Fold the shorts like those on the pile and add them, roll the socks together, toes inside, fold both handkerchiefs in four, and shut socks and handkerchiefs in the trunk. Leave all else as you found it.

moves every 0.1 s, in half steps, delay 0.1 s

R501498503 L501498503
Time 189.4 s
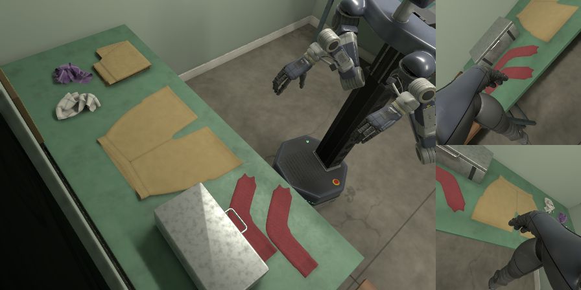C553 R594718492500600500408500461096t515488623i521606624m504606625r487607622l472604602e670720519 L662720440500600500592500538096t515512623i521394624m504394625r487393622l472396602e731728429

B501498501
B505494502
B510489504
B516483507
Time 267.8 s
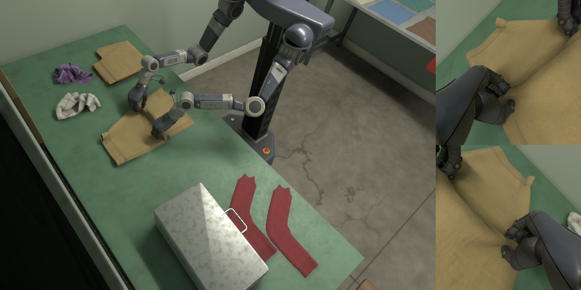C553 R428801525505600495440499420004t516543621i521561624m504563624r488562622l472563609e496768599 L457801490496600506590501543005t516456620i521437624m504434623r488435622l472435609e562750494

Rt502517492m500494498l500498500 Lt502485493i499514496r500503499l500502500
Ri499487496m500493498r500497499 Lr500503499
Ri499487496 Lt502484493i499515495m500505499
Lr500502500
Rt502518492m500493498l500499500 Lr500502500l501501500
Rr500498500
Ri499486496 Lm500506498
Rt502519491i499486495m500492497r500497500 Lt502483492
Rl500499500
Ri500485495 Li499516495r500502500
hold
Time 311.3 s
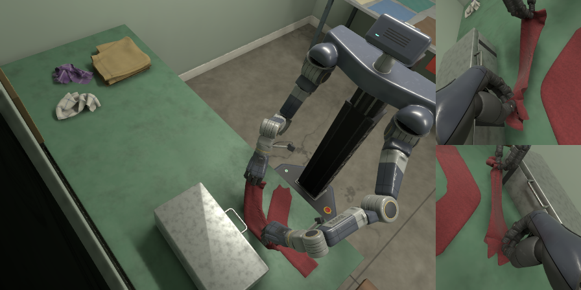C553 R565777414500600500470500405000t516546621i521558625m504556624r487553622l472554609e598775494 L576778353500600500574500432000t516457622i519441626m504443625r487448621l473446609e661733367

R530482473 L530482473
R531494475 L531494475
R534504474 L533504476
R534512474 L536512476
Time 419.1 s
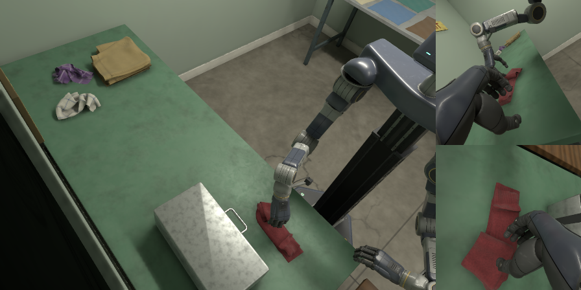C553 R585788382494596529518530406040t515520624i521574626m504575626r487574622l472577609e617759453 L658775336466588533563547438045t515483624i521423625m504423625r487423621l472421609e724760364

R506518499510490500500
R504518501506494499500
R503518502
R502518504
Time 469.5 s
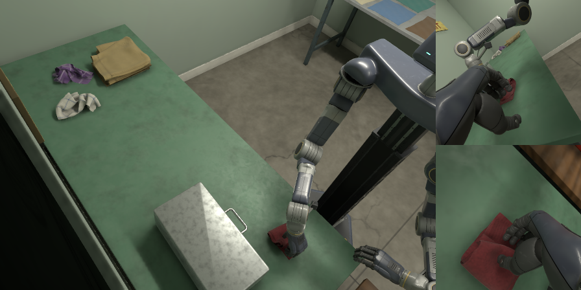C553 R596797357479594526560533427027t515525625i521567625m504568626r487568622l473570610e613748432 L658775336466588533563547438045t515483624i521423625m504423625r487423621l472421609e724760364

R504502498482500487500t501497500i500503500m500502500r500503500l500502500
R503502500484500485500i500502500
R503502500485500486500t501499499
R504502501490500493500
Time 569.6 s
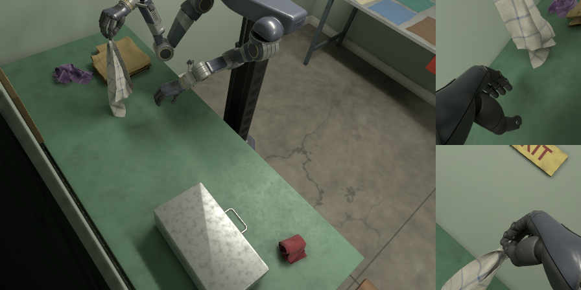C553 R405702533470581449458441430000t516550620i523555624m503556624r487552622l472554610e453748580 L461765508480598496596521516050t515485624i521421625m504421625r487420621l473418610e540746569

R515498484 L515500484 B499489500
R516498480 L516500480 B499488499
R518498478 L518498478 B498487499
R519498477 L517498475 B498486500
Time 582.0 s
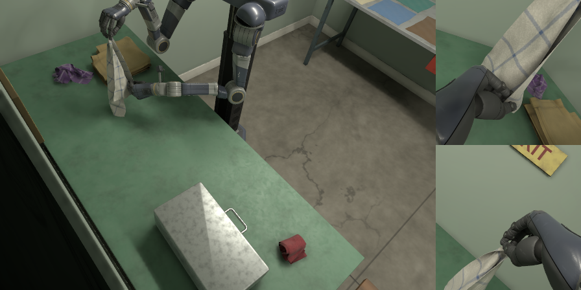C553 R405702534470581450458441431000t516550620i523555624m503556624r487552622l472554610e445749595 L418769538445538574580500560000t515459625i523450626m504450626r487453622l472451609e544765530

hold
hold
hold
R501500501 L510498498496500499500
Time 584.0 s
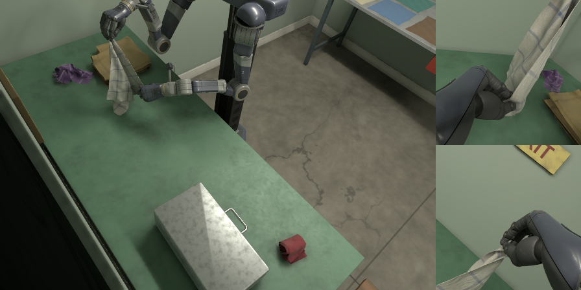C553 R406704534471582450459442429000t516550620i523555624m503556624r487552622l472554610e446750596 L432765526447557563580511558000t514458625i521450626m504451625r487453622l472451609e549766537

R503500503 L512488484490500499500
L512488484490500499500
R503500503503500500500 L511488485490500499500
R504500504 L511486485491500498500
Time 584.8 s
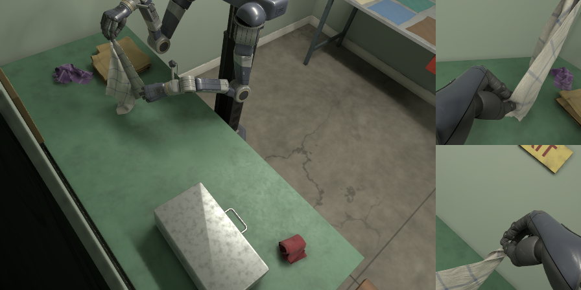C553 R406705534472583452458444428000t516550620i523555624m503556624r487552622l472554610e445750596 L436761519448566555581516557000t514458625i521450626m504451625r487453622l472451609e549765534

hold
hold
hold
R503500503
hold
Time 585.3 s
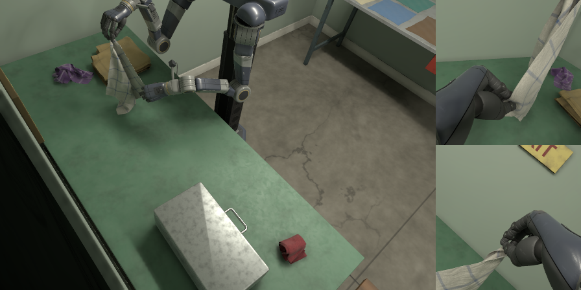C553 R406705534472583452458444428000t516550620i523555624m503556624r487552622l472554610e445750596 L436761520448566555581516557000t514458625i521450626m504451625r487453622l472451609e549765534

hold
hold
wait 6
R503500506501500499500 L508490491494500500500
R503502508 L516480480489500498500
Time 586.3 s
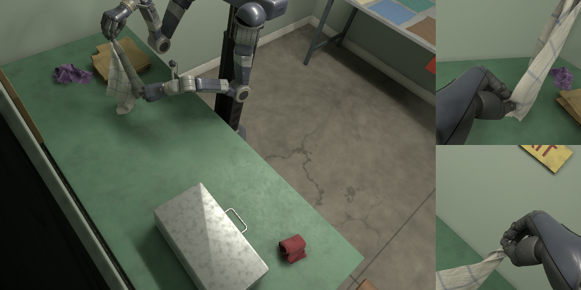C553 R406705535472583452458444429000t516550620i523555624m503556624r487552622l472554610e445750596 L436761520448566555581516557000t514458625i521450626m504451625r487453622l472451609e549765534

R502502510501502499500 L519476474486498498500
R500502508 L519476477486500498500
R502502507503500500500 L518476478487500496500
R503504508504500498500 L516474480486500498500
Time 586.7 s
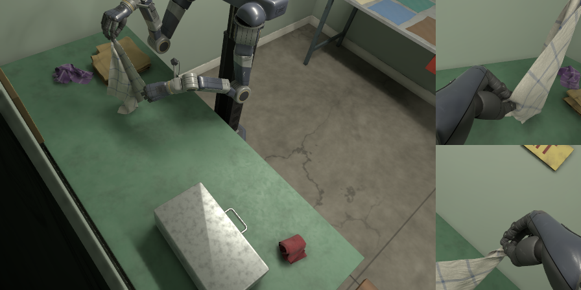C553 R406706536472584453457445428000t516550620i523555624m503556624r487552622l472554610e445750596 L439757514449571548581520555000t514458625i521450626m504451625r487453622l472451609e549765531

R503504508 L516474480486500498500
R503502508501502499500 L516474480486500498500
R505504507 L515474481486498498500
R505504507501500499500 L516474482486498498500
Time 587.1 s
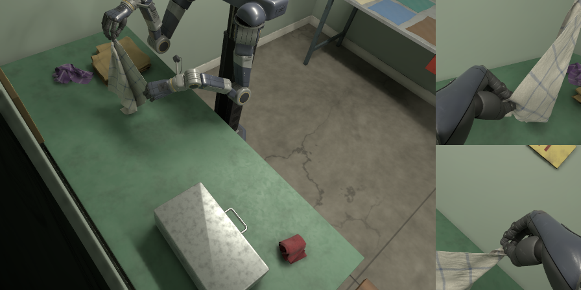C553 R406707538473585455456447427000t516550620i523555624m503556624r487552622l472554610e445750596 L442752509451577540581524553000t514458625i521450626m504451625r487453622l472451609e549764527

R503504506504500498500 L516472482487500496500
R503502506 L513472482487500496500
R504504504501502499500 L512472484486500498500
R506504505503502497500 L511472485486500498500
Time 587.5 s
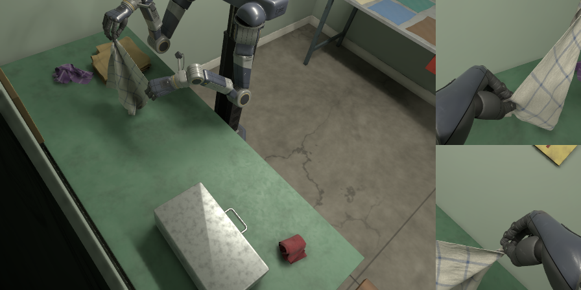C553 R407708539473586457455449426000t516550620i523555624m503556624r487552622l472554610e445750597 L446746504452582532581527551000t514458625i521450626m504451625r487453622l472451609e548762521

R506504505 L512470487484500496500
R507504504503500500500 L512470487484500496500
R507504504503500500500 L512470487486500498500
R507504504501500499500 L511470485486500498500
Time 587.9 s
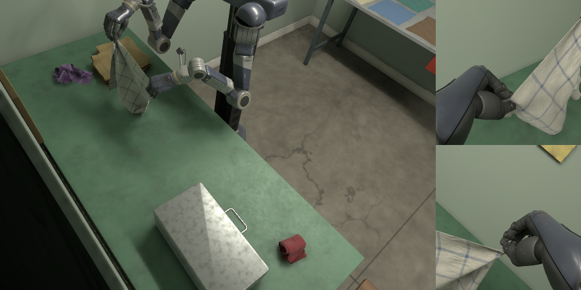C553 R408709539474587458454451426000t516550620i523555624m503556624r487552622l472554610e445751597 L448740500454586522582531548000t514458625i522450626m504451625r487453622l472451609e547760515

R504506504503500497500 L511468485483500498500
R504506504 L511468488483500498500
R507506504501500499500 L511468488486500498500e497478462
R507506504503500500500 L511468488486500498500
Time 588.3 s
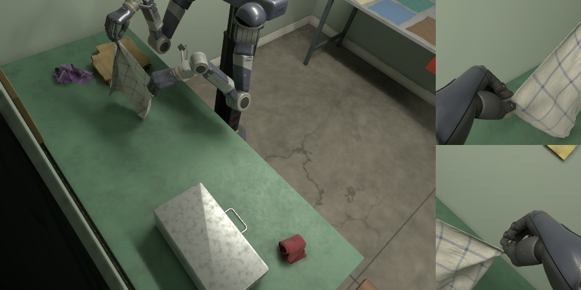C553 R409711540475588460453453425000t516550620i523555624m503556624r487552622l472554610e446751597 L450734497455589512582536544000t514458625i522450626m504451625r487453622l472451609e546756509

R507504504503502500500 L510466490484500496500
R509504502501502499500 L510466490484500496500
R509506502503500497500 L510466490486500498500
R507506504 L508466491486500498500
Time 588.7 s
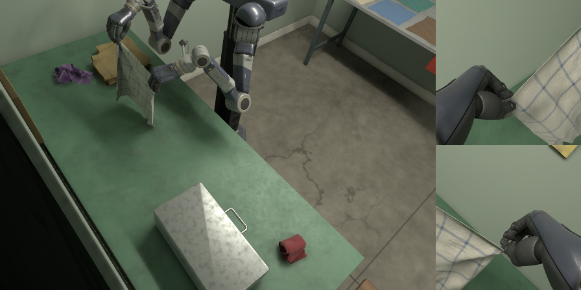C553 R410712540476589462452455425000t516550620i523555624m503555624r487552622l472554610e447751597 L452727493458591502583538540000t514458625i522450626m504451625r487453622l472451609e545751501

R506506503501500499500 L508464491483498498500
R507506501501502499500 L510464493483498498500
R509506502503502500500 L508464494486500498500
R509506502503500500500 L505466494487500496500
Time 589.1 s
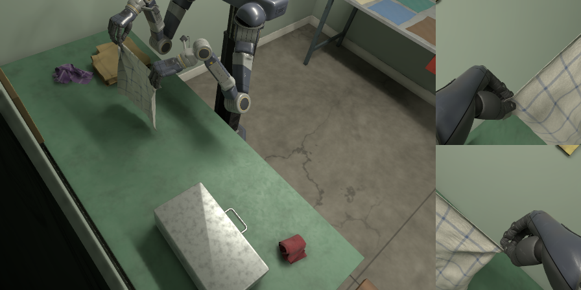C553 R412714540477590463451457424000t516550620i523555625m503555624r487552622l472554610e447752597 L454719491459591490584541536000t514458625i522450626m504451625r487453622l472451609e543746494

L504478496491500498500
R503500503
hold
hold
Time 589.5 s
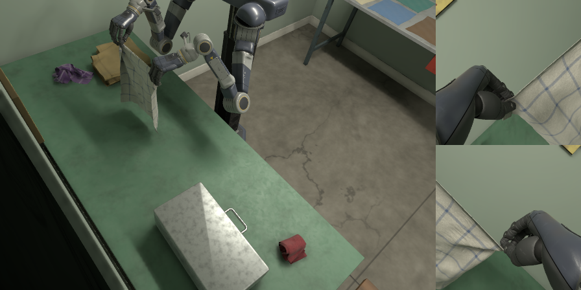C553 R413715540477591464451458424000t516550620i523555625m503555624r487552622l472554610e448752597 L454715489461591485584542533000t514458625i522450626m504451625r487453622l472451609e541742490

hold
hold
hold
hold
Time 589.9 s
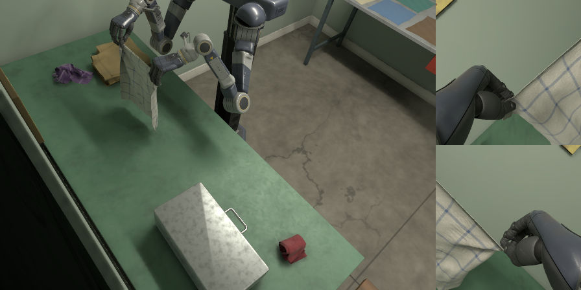C553 R413715540477591464451458424000t516550620i523555625m503555624r487552622l472554610e448752597 L454715489461591485584542533000t514458625i522450626m504451625r487453622l472451609e541742490

hold
hold
hold
hold
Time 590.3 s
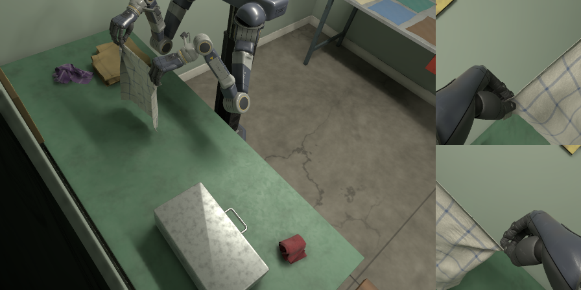C553 R413715540477591464451458424000t516550620i523555625m503555624r487552622l472554610e448752597 L454715489461591485584542533000t514458625i522450626m504451625r487453622l472451609e541742490

hold
hold
hold
hold
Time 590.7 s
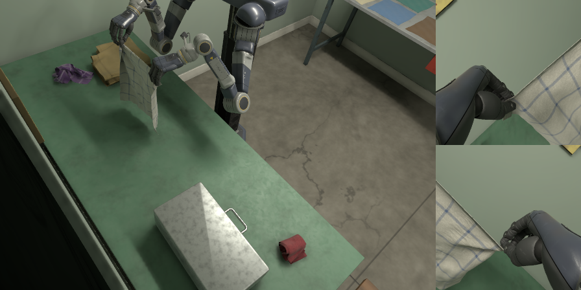C553 R413715540477591464451458424000t516550620i523555625m503555624r487552622l472554610e448752597 L454715489461591485584542533000t514458625i522450626m504451625r487453622l472451609e541742490

hold
hold
hold
hold
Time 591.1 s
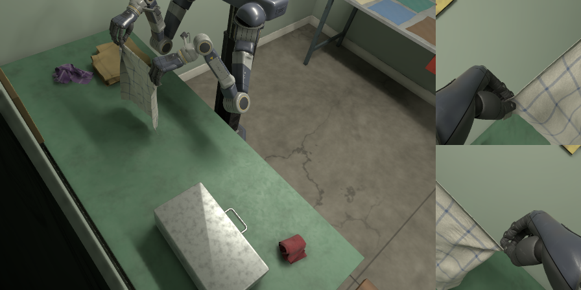C553 R413715540477591464451458424000t516550620i523555625m503555624r487552622l472554610e448752597 L454715489461591485584542533000t514458625i522450626m504451625r487453622l472451609e541742490

hold
hold
hold
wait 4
B500505500
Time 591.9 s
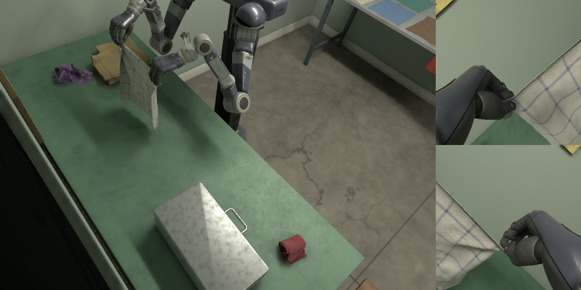C553 R413715540477591464451458424000t516550620i523555625m503555624r487552622l472554610e448752597 L454715489461591485584542533000t514458625i522450626m504451625r487453622l472451609e541742490

B500515500
B500527499
B500538499
B500548500
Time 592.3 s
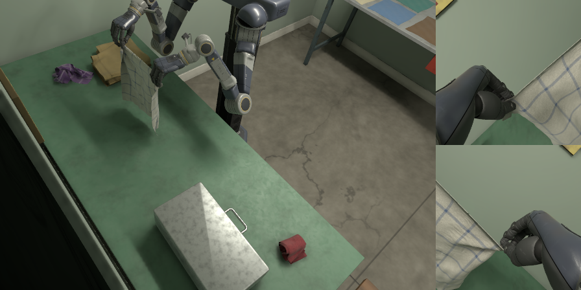C553 R415715537478591464451458424000t516550620i523555625m503555624r487552622l472554610e452752593 L457715486461591484585542533000t514458625i522450626m504451625r487453622l472451609e545742486

B500554500
B500558499
B500559499
B500558499
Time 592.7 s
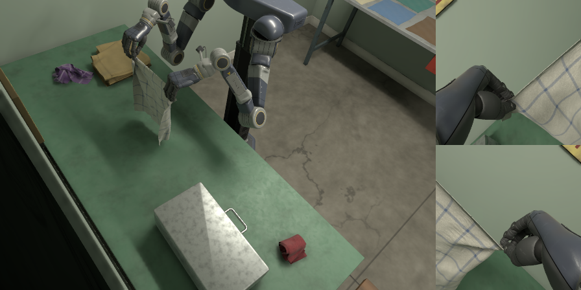C553 R431715518477591464451458424000t516550620i523555625m503555624r487552622l472554610e466752575 L473715467461591485584542533000t514458625i522450626m504451625r487453622l472451609e559742468

B500553499
B500547499
B500538499
B500528499
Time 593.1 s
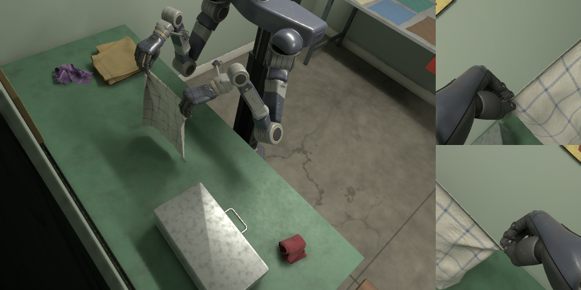C553 R447715499477591465451458424000t516550620i523555625m503555624r487552622l472554610e481752557 L488715448460591485584542533000t514458625i522450626m504451625r487453622l472451609e574742450

B500516500
hold
hold
hold
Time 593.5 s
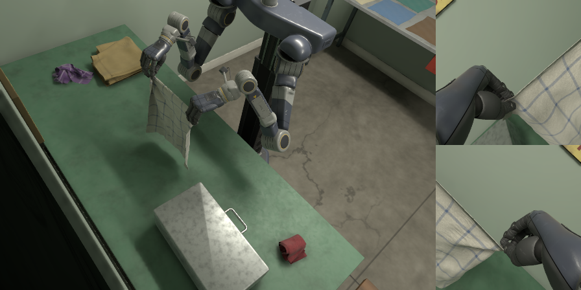C553 R452715493477591465451458424000t516550620i523555625m503555624r487552622l472554610e487752551 L493715442460591485584542533000t514458625i522450626m504451625r487453622l472451609e579742443

hold
hold
hold
hold
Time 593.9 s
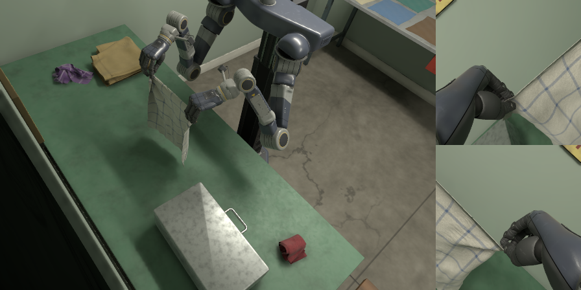C553 R451715494477591464451458424000t516550620i523555625m503555624r487552622l472554610e486752551 L492715443461591485585542533000t514458625i522450626m504451625r487453622l472451609e579742444

hold
hold
hold
hold
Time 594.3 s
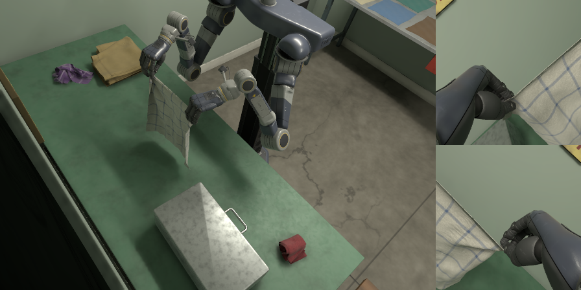C553 R451715494477591465451458424000t516550620i523555625m503555624r487552622l472554610e486752551 L492715443461591485585542533000t514458625i522450626m504451625r487453622l472451609e579742444

hold
hold
hold
hold
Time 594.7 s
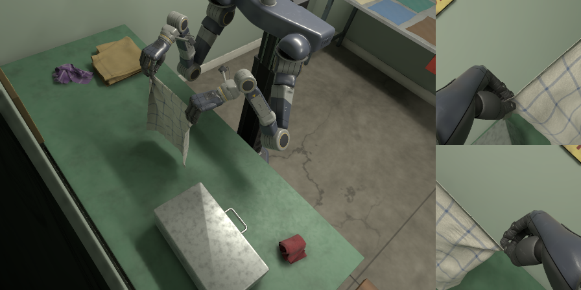C553 R451715494477591465451458424000t516550620i523555625m503555624r487552622l472554610e486752551 L492715443461591485585542533000t514458625i522450626m504451625r487453622l472451609e579742444

hold
hold
hold
hold
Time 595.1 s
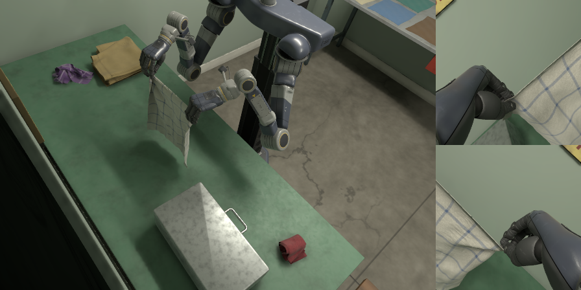C553 R451715494477591465451458424000t516550620i523555625m503555624r487552622l472554610e486752551 L492715443461591485585542533000t514458625i522450626m504451625r487453622l472451609e579742444

hold
hold
hold
hold
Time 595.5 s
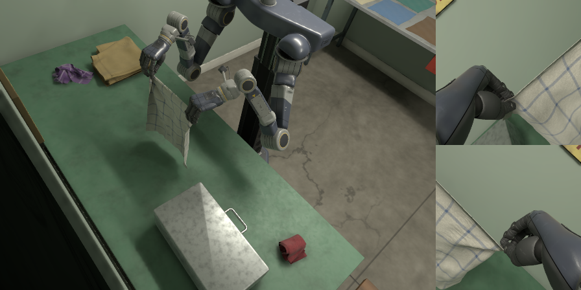C553 R451715494477591465451458424000t516550620i523555625m503555624r487552622l472554610e486752551 L492715443461591485585542533000t514458625i522450626m504451625r487453622l472451609e579742444

hold
hold
hold
hold
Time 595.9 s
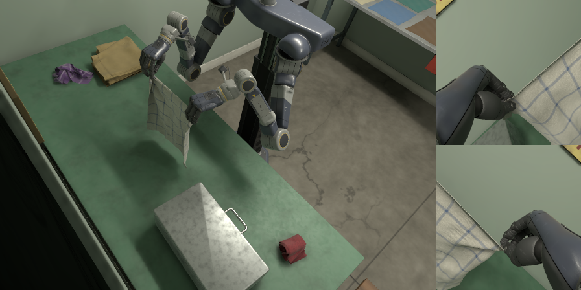C553 R451715494477591465451458424000t516550620i523555625m503555624r487552622l472554610e486752551 L492715443461591485585542533000t514458625i522450626m504451625r487453622l472451609e579742444

hold
hold
hold
hold
